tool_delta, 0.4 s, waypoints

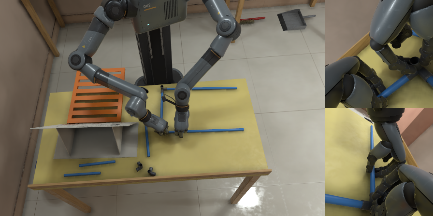R -85 1239 594, 2 100 0, 91 -2 -41, 8, tips 17 33 123, 24 58 124, 6 58 124, -14 43 56. L 5 1254 592, -1 100 -1, 2 1 100, 7, tips 16 -34 124, 24 -57 124, 6 -57 124, -14 -43 56. Base. Camera 2051, -5 86 50, 100 6 0

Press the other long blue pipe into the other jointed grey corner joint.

R500500505501500500492t504530487i499487495m500487494r500500500 L506499500500500503493t504470487i499515494m500514492r500500500 B500500500
